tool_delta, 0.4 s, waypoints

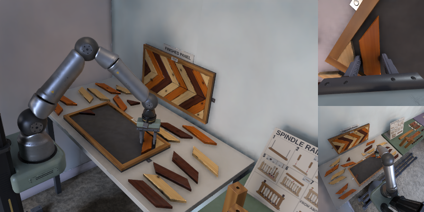R 0 870 1198, 0 100 0, -100 0 6, 53. Base. Camera 888, 3 49 87, 100 -6 0

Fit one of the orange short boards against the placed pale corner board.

R500496492518500500500
